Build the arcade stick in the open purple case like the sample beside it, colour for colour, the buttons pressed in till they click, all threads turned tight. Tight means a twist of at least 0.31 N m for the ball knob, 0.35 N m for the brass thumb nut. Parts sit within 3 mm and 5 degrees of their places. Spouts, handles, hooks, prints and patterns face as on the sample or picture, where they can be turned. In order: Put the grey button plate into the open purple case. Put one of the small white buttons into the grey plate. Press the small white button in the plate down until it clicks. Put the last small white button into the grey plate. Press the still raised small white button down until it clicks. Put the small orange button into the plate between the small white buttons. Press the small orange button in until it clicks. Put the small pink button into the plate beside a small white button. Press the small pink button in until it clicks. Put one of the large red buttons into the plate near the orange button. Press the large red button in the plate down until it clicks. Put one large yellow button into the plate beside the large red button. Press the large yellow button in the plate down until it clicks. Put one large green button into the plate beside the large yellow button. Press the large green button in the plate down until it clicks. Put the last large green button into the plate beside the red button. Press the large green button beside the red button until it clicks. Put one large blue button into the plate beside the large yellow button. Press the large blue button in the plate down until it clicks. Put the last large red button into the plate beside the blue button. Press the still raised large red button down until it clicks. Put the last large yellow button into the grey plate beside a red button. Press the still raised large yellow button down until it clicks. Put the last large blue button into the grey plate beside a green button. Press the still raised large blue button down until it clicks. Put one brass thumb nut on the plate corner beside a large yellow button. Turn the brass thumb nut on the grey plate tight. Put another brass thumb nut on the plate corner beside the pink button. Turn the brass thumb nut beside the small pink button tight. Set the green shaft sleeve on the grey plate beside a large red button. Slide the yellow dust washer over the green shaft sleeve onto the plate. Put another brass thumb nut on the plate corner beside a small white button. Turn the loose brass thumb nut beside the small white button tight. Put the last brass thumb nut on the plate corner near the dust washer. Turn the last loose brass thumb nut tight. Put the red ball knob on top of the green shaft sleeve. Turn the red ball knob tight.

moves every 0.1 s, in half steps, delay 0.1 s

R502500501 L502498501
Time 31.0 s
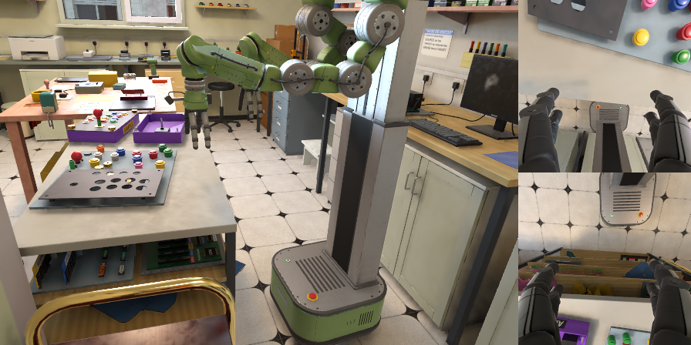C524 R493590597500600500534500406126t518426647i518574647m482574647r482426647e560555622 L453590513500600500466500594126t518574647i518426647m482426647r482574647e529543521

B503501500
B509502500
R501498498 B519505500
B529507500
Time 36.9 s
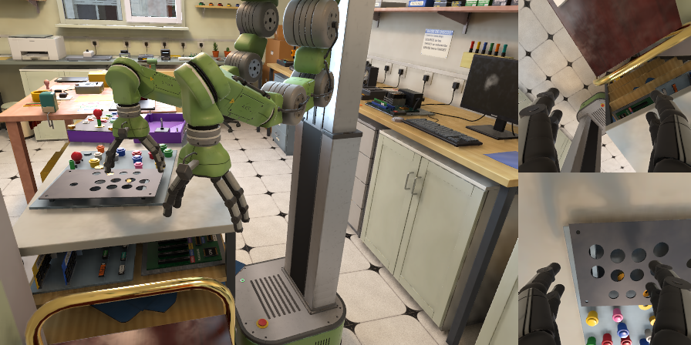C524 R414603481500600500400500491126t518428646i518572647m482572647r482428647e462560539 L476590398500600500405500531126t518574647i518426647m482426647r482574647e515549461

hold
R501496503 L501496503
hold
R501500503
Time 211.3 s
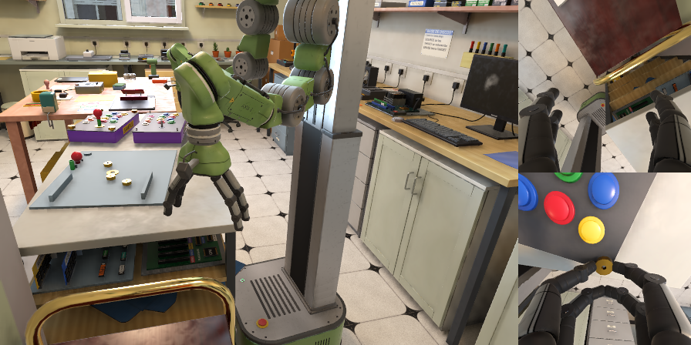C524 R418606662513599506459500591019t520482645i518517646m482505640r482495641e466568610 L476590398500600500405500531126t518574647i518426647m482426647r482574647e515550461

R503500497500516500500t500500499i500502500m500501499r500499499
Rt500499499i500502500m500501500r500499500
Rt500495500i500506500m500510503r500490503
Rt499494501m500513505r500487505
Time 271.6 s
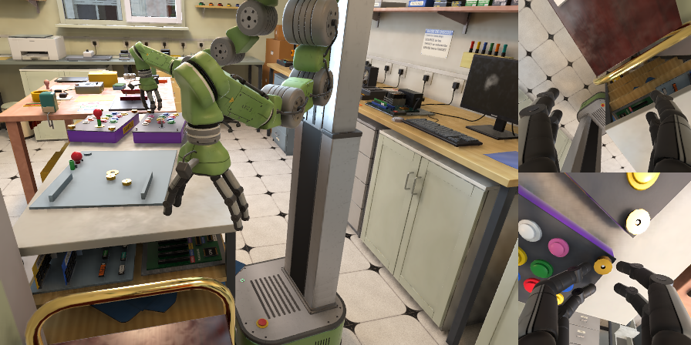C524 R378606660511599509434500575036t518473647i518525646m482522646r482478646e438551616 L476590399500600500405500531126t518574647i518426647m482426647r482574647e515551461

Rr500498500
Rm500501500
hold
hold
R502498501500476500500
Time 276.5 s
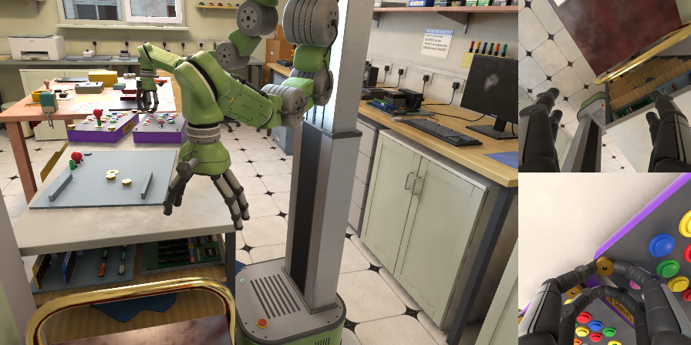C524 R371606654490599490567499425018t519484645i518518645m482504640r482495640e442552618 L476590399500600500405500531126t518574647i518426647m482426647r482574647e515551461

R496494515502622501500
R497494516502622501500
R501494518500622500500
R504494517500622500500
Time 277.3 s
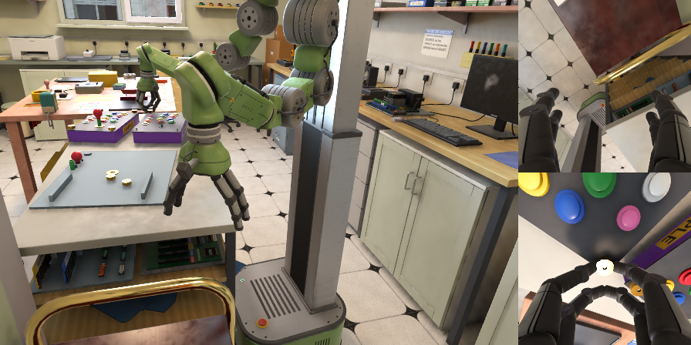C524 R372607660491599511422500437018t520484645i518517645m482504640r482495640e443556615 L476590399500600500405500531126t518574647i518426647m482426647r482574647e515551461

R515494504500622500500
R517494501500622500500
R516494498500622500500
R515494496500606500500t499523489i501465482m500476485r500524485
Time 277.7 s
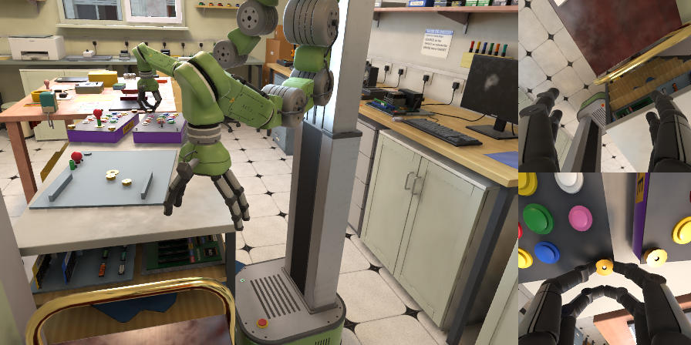C524 R375607661502599513402500518018t520484645i518517645m482504640r482495640e441554615 L476590399500600500405500531126t518574647i518426647m482426647r482574647e515551461

R511492496501580498500t500501500i500499500m500499500r500501500
R505494498501552498500t500499500i500501500m500501500r500499500
R505494498500530500500t501499500i500502500
R505496498500516500500t500500499i500502500m500501499r500499499
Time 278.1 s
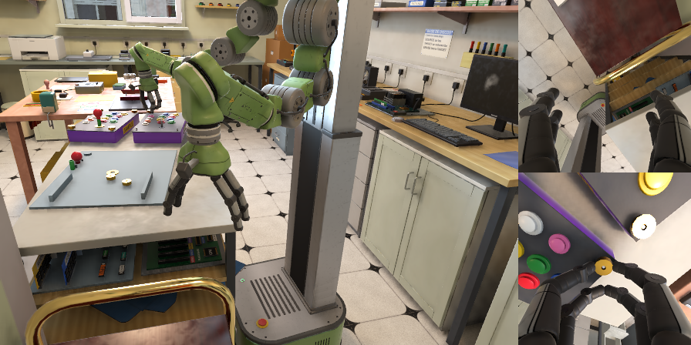C524 R377606660510599510428500570022t519480646i518518646m482506642r482493642e438551616 L476590399500600500405500531126t518574647i518426647m482426647r482574647e515551461

Rt500500499i500503500m500501500r500499500
R503498499500502500500t500496499i500505500m500511502r500490502
Rt499494500i500505500m500514504r500487504
Rm500514504r500487504
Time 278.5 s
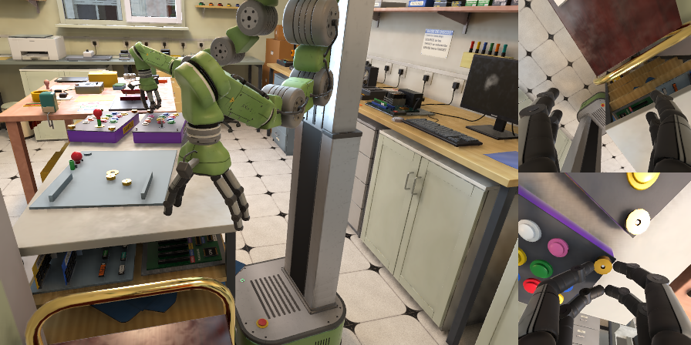C524 R377606660511599509434500575027t519478646i518521646m482508641r482491642e438551616 L476590399500600500405500531126t518574647i518426647m482426647r482574647e515551461

R502500501500486500500t499498501m500510503r500491503
R501500503500464500500t500501501m500506502r500494502
R497498503500436500500
R491496505500410500500m500502501
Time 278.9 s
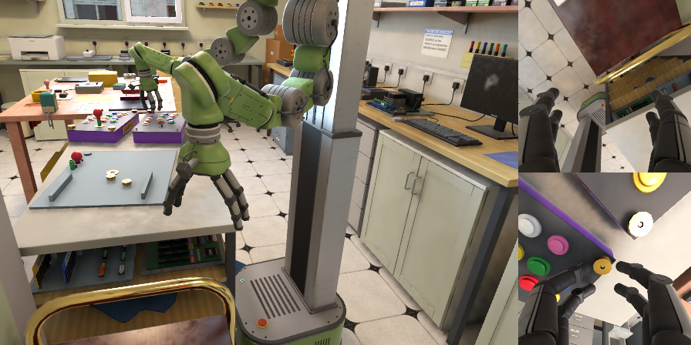C524 R377606660509599511422500563034t519474646i518524646m482523646r482477646e439552616 L476590399500600500405500531126t518574647i518426647m482426647r482574647e515551461

R488498503500392500500
R487498501500386500500
R487498499500386500500
R486498496500386500500
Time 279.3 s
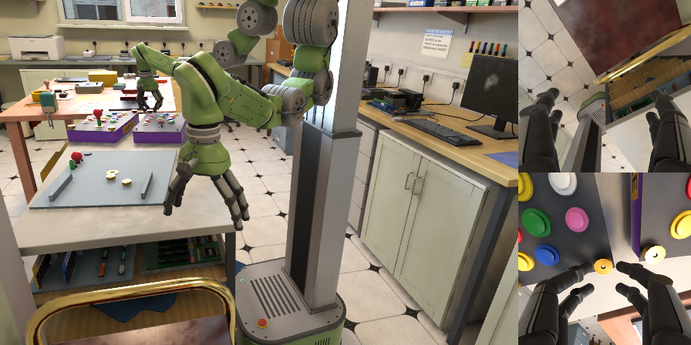C524 R374606661501599514400501503034t519475647i518524646m482524647r482476647e441554615 L476590399500600500405500531126t518574647i518426647m482426647r482574647e515551461

R488500493500384500500
R489498489500384500500
R493498486499386502500
R496498485500386500500
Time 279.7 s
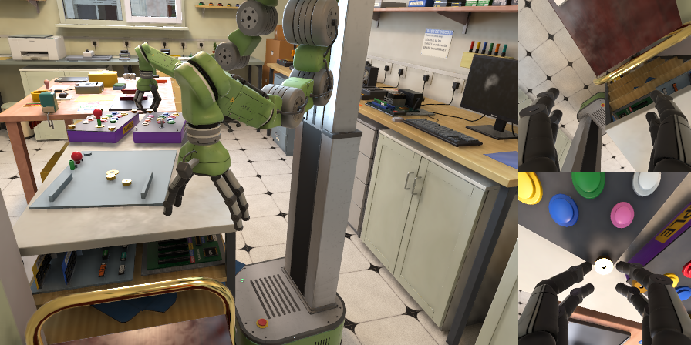C524 R371606660491599510430500429034t519475647i518524646m482524647r482476647e443555615 L476590399500600500405500531126t518574647i518426647m482426647r482574647e515551461

R498498484500386500500
R500498485500386500500
R504498485500384500500
R509498484500384500500
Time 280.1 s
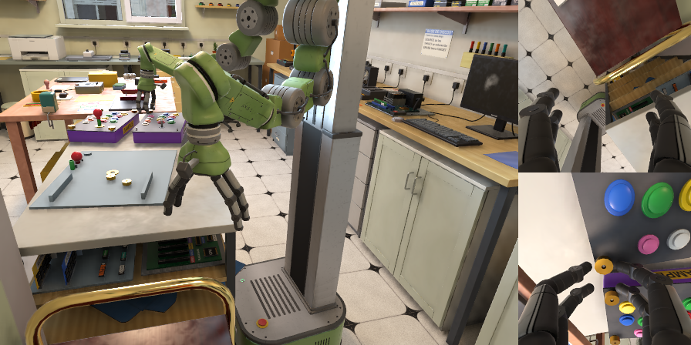C524 R370606656487599500503500400034t519475647i518524646m482524647r482476647e444554616 L476590399500600500405500531126t518574647i518426647m482426647r482574647e515551461

R511496485499386502500
R512496488499386502500
R513498490500386500500
R516498494500384500500
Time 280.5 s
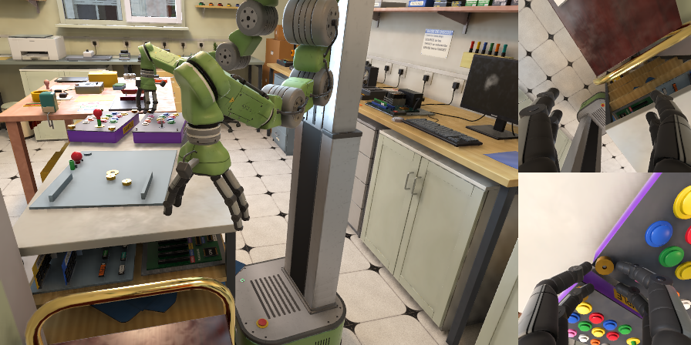C524 R371606653490599489574500433034t519475647i518524646m482524647r482476647e442550618 L476590399500600500405500531126t518574647i518426647m482426647r482574647e515551461

R518498494500384500500
R518498499500386500500
R519498502500384500500
R518496503500384500500
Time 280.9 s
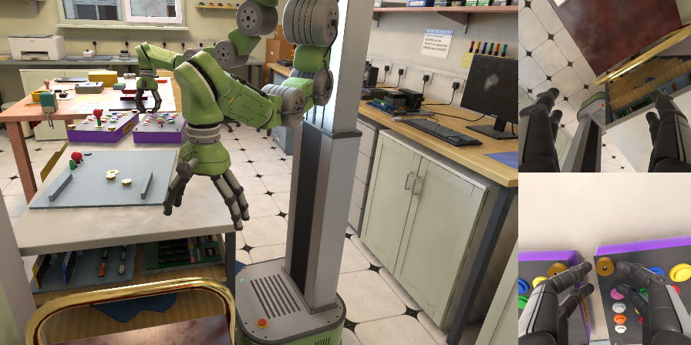C524 R375606652501599486600500509034t519475647i518524646m482524647r482476647e439544620 L476590399500600500405500531126t518574647i518426647m482426647r482574647e515551461

R514496504500398500500
R511498505500424500500
R507498505499452502500t500506500i500496501m500494500r500506500
R506498502499474502500t500511500i500490501m500489500r500511500
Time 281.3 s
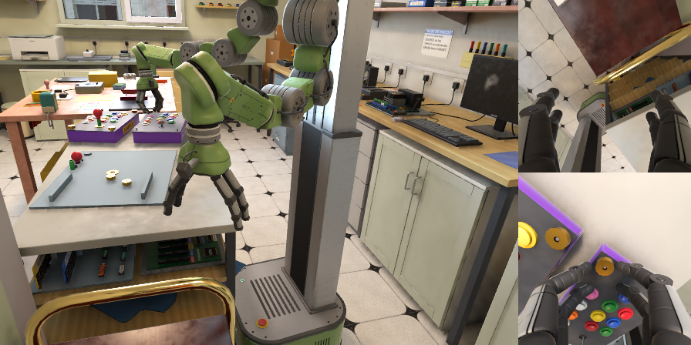C524 R377606653510599490570500571034t519475647i518524646m482524647r482476647e437538620 L476590399500600500405500531126t518574647i518426647m482426647r482574647e515551461

R504498502502488501500t500509500i500492500m500492500r500508500
Rt500512496i500482494m500482494r500518494
R503498499t500527485i500461477m500464478r500536478
Rt500540471i500447456m500452458r500548458
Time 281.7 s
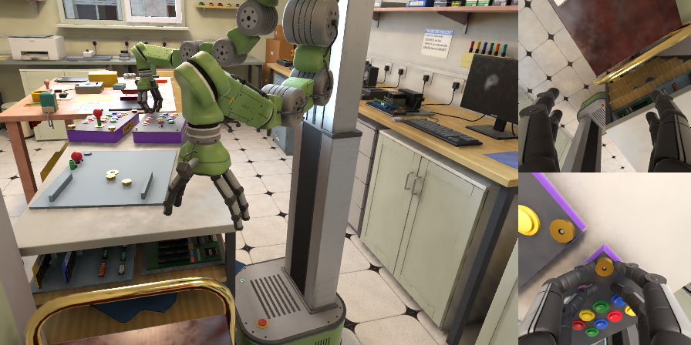C524 R378606654511599492561500580022t519482647i518519647m482514646r482486646e437538619 L476590399500600500405500531126t518574647i518426647m482426647r482574647e515551461

Rt500539473i500448457m500461466r500539466
Rt499540472i500446455m500460466r500540466
Rt499541471i500444452m500459464r500541464
R501494498500526500500t499541470i500444451m500458463r500542463
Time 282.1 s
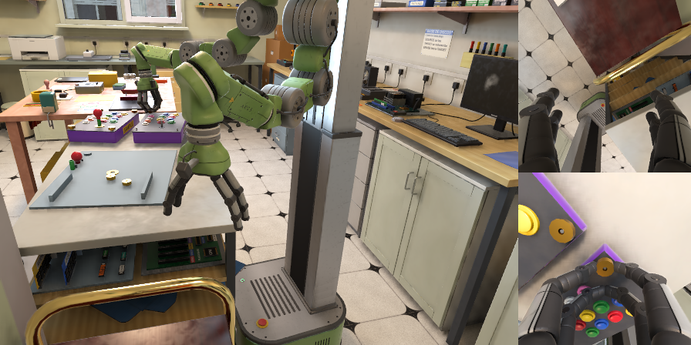C524 R378607654511599492561500579018t519484645i518518646m482504640r482496640e437538619 L476590399500600500405500531126t518574647i518426647m482426647r482574647e515551461

R496494494500570500500
R492494492499606502500
R490496493501620503500
R487496494502622501500t502541471i500444452m500459463r500541463
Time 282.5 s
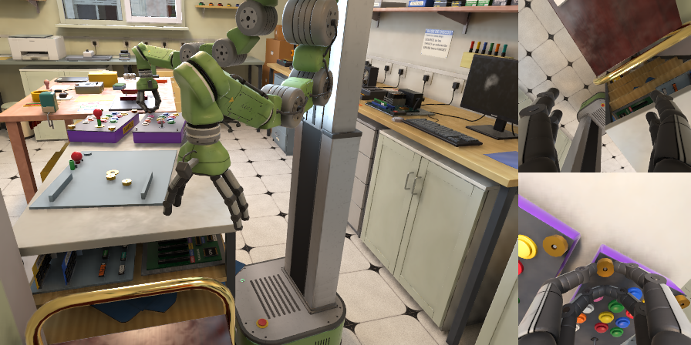C524 R376607653507599488588500548018t517484645i518518646m482504641r482496641e438541620 L476590399500600500405500531126t518574647i518426647m482426647r482574647e515551461

R487494499500620500500
R487494501499620502500
R487494505499620502500t500540472i500445453m500459464r500541464
R490494509500620500500
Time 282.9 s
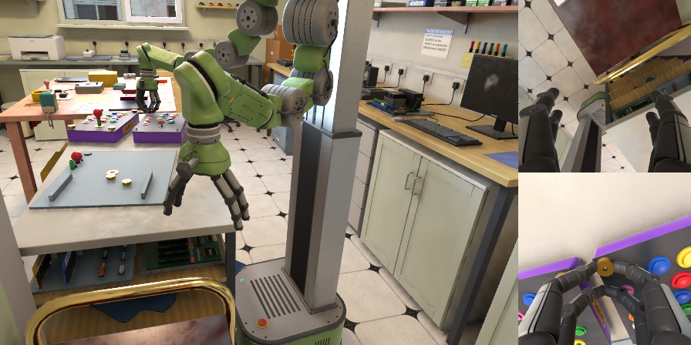C524 R372607653494599487590500456018t519485645i518518646m482504641r482496641e442549619 L476590399500600500405500531126t518574647i518426647m482426647r482574647e515551461

R491494511500620500500
R493494512502620501500
R496494514502620501500t499539473i500445454m500460465r500540465
R500494515502620501500
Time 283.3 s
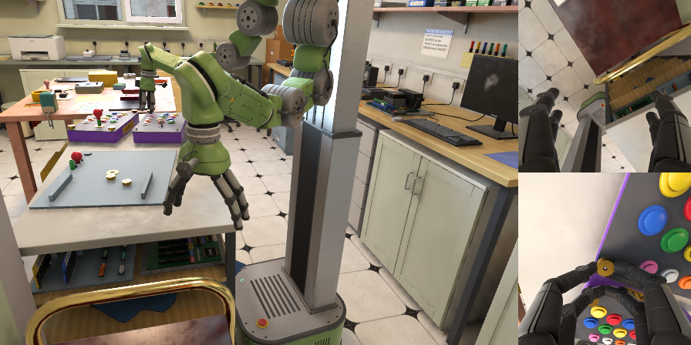C524 R370607656487599496525500403018t519485645i518518646m482504641r482496641e444555617 L476590399500600500405500531126t518574647i518426647m482426647r482574647e515551461

R503494514500620500500
R504494515500620500500
R507494514500620500500
R509494510503606499500
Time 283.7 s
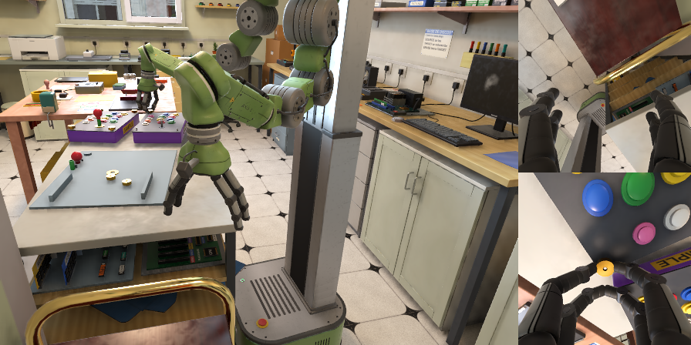C524 R371607659488599506453500412018t518484645i518518646m482504641r482496641e444556615 L476590399500600500405500531126t518574647i518426647m482426647r482574647e515551461

R508494508503584499500
R505494504500554500500
R501494503500526500500
hold
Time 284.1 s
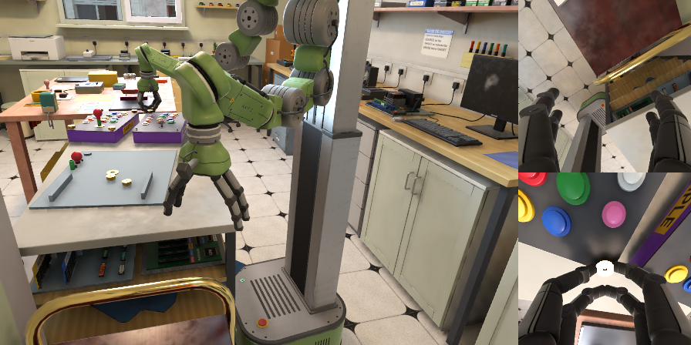C524 R373607660494599512410500455017t517484645i518518646m482504641r482496641e443556614 L476590399500600500405500531126t518574647i518426647m482426647r482574647e515551461

hold
hold
R504494502500528500500t502540472i499446455
R506494502500554500500
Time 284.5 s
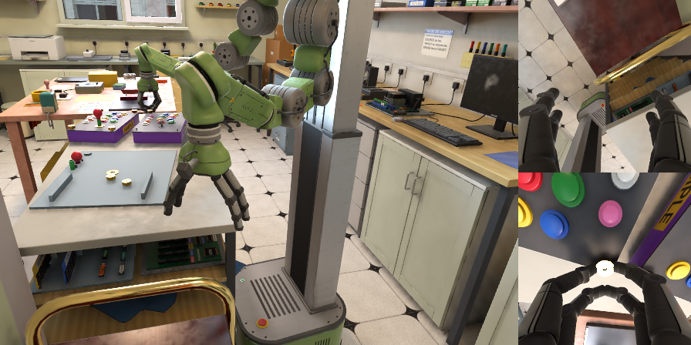C524 R373607660495599513408500462017t517484645i518518646m482504641r482496641e443556614 L476590399500600500405500531126t518574647i518426647m482426647r482574647e515551461

R507494503500566500500
R508494501500562500500i499446455r500540464
R506494501500542500500i499446455m500459464r500541464
Rt502541472i499446455
